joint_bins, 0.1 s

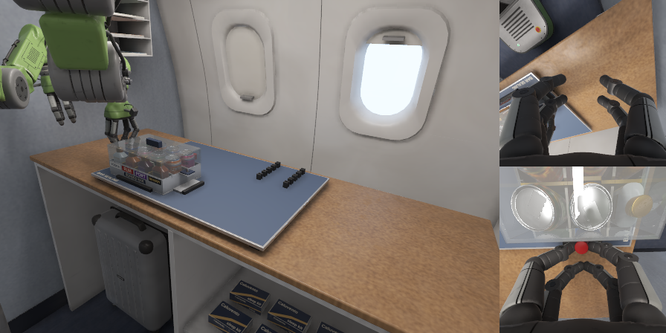R joints -51 35 31 31 139 121 10, 438 253 101, 0 0 -100, -100 -1 0, 14, tips 18 -16 146, 18 14 146, -18 6 146, -18 -4 146. L joints 48 -31 88 61 126 153 -47, 362 444 171, 15 -9 -98, 50 87 0, 49, tips 19 32 146, 18 -33 146, -18 -33 146, -18 33 146. Torso joints 754. Base. Camera -151 -629 435, 79 48 -38, 54 -84 5

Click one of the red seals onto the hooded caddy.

128 128 128 128 128 128 128 0 128 128 128 128 128 128 128 128 128 128 128 128 128 128 128 128 128 128 128 101 128 128 128 128 128 128 128 128 128 128 128 128 128 128 128 128
